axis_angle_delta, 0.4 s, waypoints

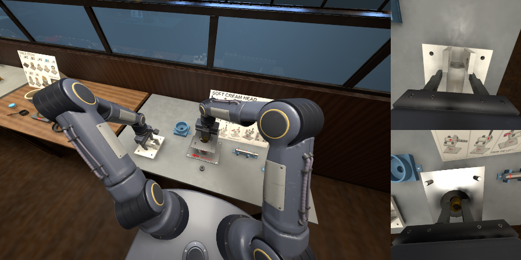R 453 82 144, 0 0 -100, 0 -100 0, 24. L 374 423 45, 0 0 -100, -100 0 0, 66. Base. Camera 45 23 743, 58 17 -79, 28 -96 0

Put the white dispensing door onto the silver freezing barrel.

right position: 0.0 0.0 -0.2; rotation: 0.69 -0.72 -0.07 0.1; gripper: 1.5
left position: 0.0 0.0 0.0; rotation: -0.47 0.87 -0.16 0.1; gripper: 2.9
base: 0.0 0.0 0.0
